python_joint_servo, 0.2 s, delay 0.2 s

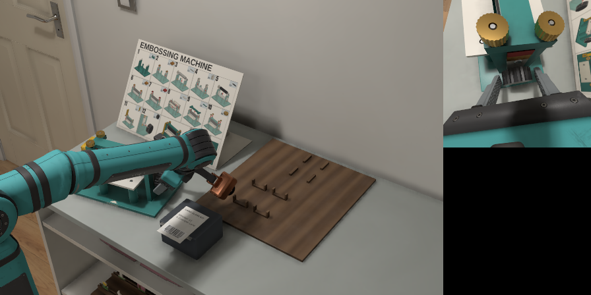R joints 30 -9 117 40 78 52, 549 -122 72, 29 57 -77, 96 -13 26, 66. Base. Camera -660 -690 1117, 77 26 -58, 29 -96 -3
arm.servo_j([0.529, -0.153, 2.041, 0.703, 1.364, 0.899])
arm.gripper.move(0.066)
base.move(0.000, 0.000, 0.000)

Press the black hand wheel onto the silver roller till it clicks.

arm.servo_j([0.579, -0.170, 1.931, 0.685, 1.491, 0.943])
